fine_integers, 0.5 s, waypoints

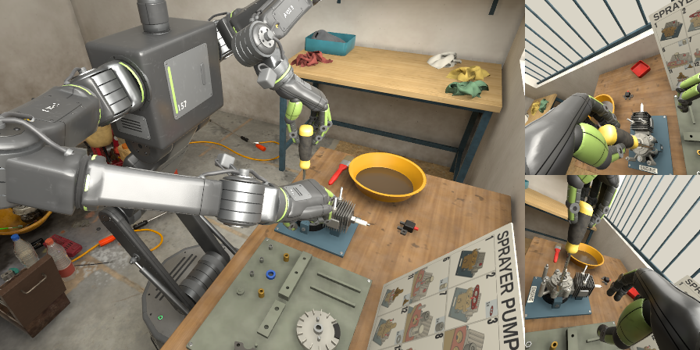R 479 -174 1017, 2 36 -93, 55 78 31, 47, tips 15 16 124, 24 78 126, 6 78 126, -10 40 66, -21 39 60. L 423 -38 1107, 1 1 -100, -88 -48 -1, 23, tips 15 -26 124, 22 -62 126, 4 -65 126, -13 -57 122, -28 -59 109. Base. Camera 627 -635 1476, -37 71 -60, 89 45 -2
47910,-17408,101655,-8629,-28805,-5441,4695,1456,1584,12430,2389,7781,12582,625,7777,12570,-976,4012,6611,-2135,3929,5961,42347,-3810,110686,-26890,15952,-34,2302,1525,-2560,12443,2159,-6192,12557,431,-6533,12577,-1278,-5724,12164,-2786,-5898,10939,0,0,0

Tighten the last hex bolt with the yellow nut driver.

46811,-13044,102641,-7938,-23040,-5619,4807,1456,1495,12430,2386,7817,12539,619,7803,12561,-980,4007,6616,-2113,3932,5966,42257,-3667,111176,-26890,15950,-24,735,1858,-5489,11436,1973,-4391,11957,411,-5423,12160,-1278,-5524,12164,-2786,-5798,10939,1,3,4
